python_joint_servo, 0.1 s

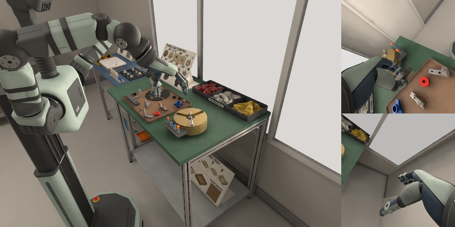R joints 168 24 26 92 45 -36 -29, 525 -250 458, 0 0 -100, 100 0 0, 81, tips 13 -10 103, 18 89 104, 3 89 105, -11 90 102. L joints 135 24 -30 101 -49 -27 -77, 453 327 144, 0 0 -100, -45 89 0, 15, tips 13 -24 104, 20 -52 105, 5 -51 106, -8 -36 47. Torso joints 796. Base. Camera 515 -851 762, 1 84 -54, 100 -6 -7
right.servo_j([2.936, 0.419, 0.453, 1.601, 0.781, -0.624, -0.509])
right.gripper.move(0.081)
right.move_thumb(0.013, -0.010, 0.103)
right.move_index(0.018, 0.089, 0.104)
right.move_middle(0.003, 0.089, 0.105)
right.move_ring(-0.011, 0.090, 0.102)
left.servo_j([2.351, 0.419, -0.532, 1.760, -0.861, -0.471, -1.335])
left.gripper.move(0.015)
left.move_thumb(0.013, -0.024, 0.104)
left.move_index(0.020, -0.052, 0.105)
left.move_middle(0.005, -0.051, 0.106)
left.move_ring(-0.008, -0.036, 0.047)
torso.move(0.796)
base.move(0.000, 0.000, 0.000)

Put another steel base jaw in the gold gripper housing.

right.servo_j([2.937, 0.419, 0.454, 1.602, 0.781, -0.623, -0.508])
left.servo_j([2.370, 0.368, -0.493, 1.793, -0.843, -0.441, -1.293])
left.gripper.move(0.001)
left.move_thumb(0.014, -0.038, 0.100)
left.move_index(0.019, -0.046, 0.103)
left.move_middle(0.004, -0.043, 0.102)
left.move_ring(-0.008, -0.035, 0.048)
